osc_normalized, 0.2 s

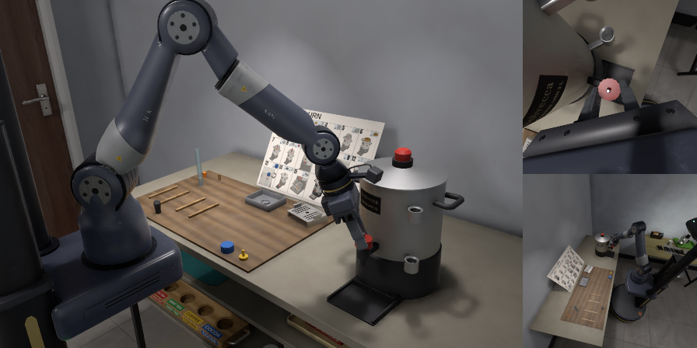R 409 -401 947, 20 -32 -92, -84 -54 0, 35. Base. Camera -332 -892 1460, 63 67 -38, 71 -70 -6

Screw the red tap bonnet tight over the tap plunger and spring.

[0.000, 0.000, 0.000, 0.001, 0.000, -0.004, 0.17, 0.000, 0.000, 0.000]
